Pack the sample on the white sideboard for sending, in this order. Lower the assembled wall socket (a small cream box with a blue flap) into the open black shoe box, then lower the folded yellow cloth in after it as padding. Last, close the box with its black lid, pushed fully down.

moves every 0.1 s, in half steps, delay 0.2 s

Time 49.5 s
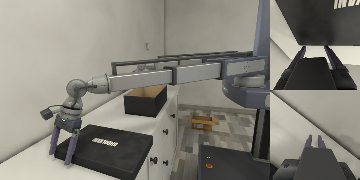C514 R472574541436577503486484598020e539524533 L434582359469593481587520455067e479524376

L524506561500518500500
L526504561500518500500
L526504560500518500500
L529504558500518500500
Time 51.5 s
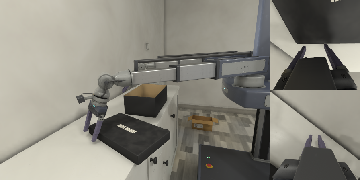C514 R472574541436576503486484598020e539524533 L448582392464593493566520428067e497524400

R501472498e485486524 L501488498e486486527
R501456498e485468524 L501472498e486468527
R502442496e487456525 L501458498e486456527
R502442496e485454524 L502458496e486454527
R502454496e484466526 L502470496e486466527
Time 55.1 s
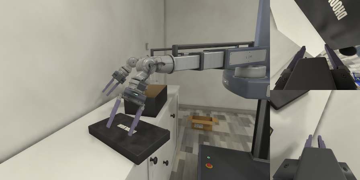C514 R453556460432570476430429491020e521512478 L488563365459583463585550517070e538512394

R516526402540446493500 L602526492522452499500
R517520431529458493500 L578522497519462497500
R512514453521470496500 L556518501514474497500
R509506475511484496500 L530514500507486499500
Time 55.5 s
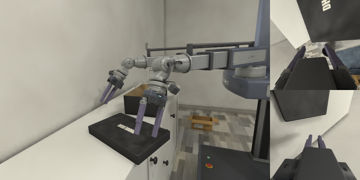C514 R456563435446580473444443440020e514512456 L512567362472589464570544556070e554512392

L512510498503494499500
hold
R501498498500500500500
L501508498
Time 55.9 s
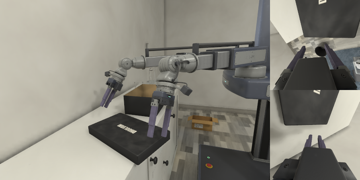C514 R457564431451583473449448431020e513512453 L517568362476591466565541564070e555512392

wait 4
R500498500
hold
hold
hold
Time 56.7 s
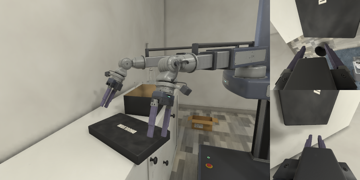C514 R457564431451583473449448431020e513512453 L517568362477591466565541564070e555512392

hold
R500506496e489510526 L502518496e490510524
R500520496e489524526 L502532496e490524524
R501532498e489534526 L502544496e490534524
R501530498e489534526 L501542498e490534524
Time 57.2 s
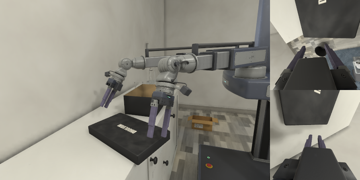C514 R457565431451583473450448431020e513512453 L517569362477591466565541564070e555512392

R501516498e489520526 L501528498e490520524
Re489506526 Le490506524
hold
hold
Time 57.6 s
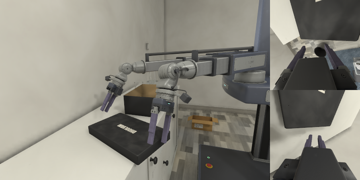C514 R457570431451583473450448431020e513518453 L517574362477591466565541564070e556518392

R501498498
hold
R501502498 L500514496
R501514498e489518526 L500526496e490518524
R501532498e489534526 L501544498e488534523
R501546498e487546525 L501556498e490546524
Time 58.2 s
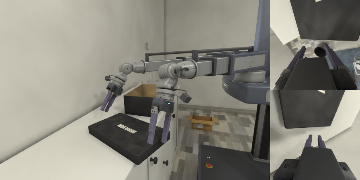C514 R457571431451583473450448431020e513518453 L517574362477591466565541564070e555518392

R501550498e488550523 L501560498e490550524
R501542498e490546524 L501552498e490546524
R501526498e490528524 L501536498e490528524
hold
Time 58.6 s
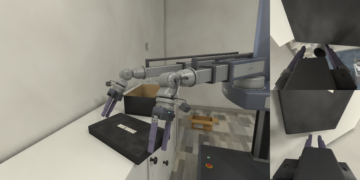C514 R457579431451583473449448431020e513526453 L517583362477591466565541564070e555526392

hold
R502496496
R507498490 L494508504499500497500
R513498484 L489508510497500497500
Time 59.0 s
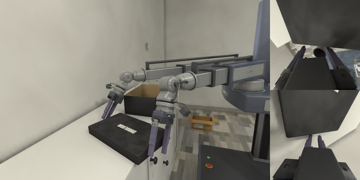C514 R457582431451583473449448431020e513530454 L517585362477591466565541564070e555530392

R517498481498500499500 L485506515495500496500
R515498485 L487506514
R509498489 L492508509499500497500
L493508506
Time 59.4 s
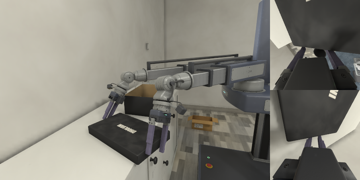C514 R459582429451583473449448432020e514530452 L515585364479591463566541563070e553530394

hold
hold
R510498487
R510492487e493492516 L497500503e486492527
R508478486e492480518 L497488503e486480527
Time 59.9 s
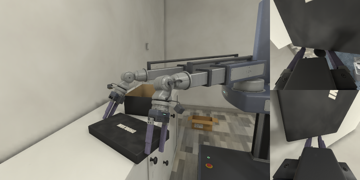C514 R459582429451583473449448432020e515530452 L515585365480591463567541562070e552530395

R507462488e492464518 L494470504e486464527
R507448488e494454519 L494456504e487454529
R509436489e499450523 L496444505e490450533
R510434487e501450522 L497442503e491450535
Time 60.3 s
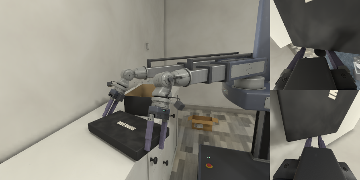C514 R459577429451583473449448432020e515526452 L515581365480591463567541562070e552526395

R510440487e496450520 L497448503e488450532
R508442486e492450518 L494448504e485450529
R507442488e491450520 L494448504e485450529
R507442488e493450521 L494448504e487450529
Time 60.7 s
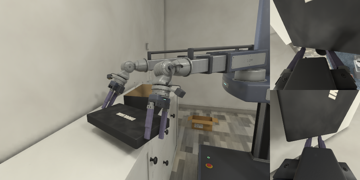C514 R459566429449582473450446432020e516516452 L515570365479590462566542562070e552516396

R509442489e493450521 L495448502e487450529
R508442486e493450521 L495448502e487450529
R508442486e493450521 L497450503e487450529
R508450486e488450519 L497458503e483450525
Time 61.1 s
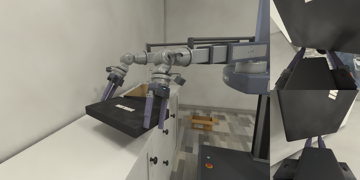C514 R459556429449582473450446432020e516506452 L515560365479590462566542562070e552506396

R509464489e486460518 L497472503e481460524
L495490502
hold
hold
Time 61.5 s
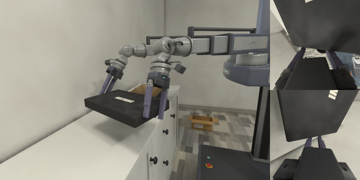C514 R459548429450583473449447432020e515497452 L515552365480591463567541562070e552497395

hold
hold
R519498506499504497500 L494506513502504501500
R532498527501512498500 L493506521502510501500
R546498550500518500500 L492506534500518500500
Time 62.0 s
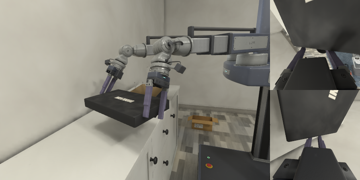C514 R459548429450583473449447432020e515496452 L515552365479591463567541562070e552496395

R555498563500522500500 L489506541500522500500
R560498572498524499500 L488506547500524500500
R563498571498526499500 L486506548500526500500
R562498568500526500500 L487506549500526500500
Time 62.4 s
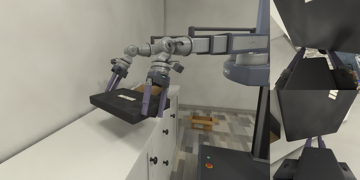C514 R466548442447583480441448438020e526496460 L514552371475591466574540553070e554496399

R564498569500526500500 L486506553500526500500
R564498569500526500500 L485506555500526500500
R564498567500526500500 L484506556498526499500
R567496566502526501500 L485506559498526499500
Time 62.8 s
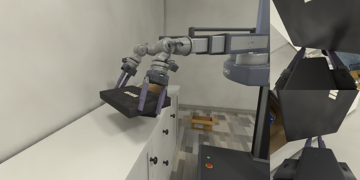C514 R476548455445582488433448448021e536496467 L512552378471590469582541541070e555496403

R567496566502526501500 L484506561499526502500
R570496565502528501500 L485504565499528502500
R569496563500528500500 L484504567497528501500
R569496563500528500500 L483504569498528499500
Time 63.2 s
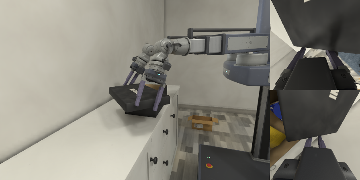C514 R489548473443582501424447461021e552496477 L509552389465590473588541523070e556496411

R569494561502528501500 L483504573500528500500
R571494562502528501500 L484502576499528502500
R572494560502528501500 L485502579497528501500
R572494560502530501500 L484502582497530501500
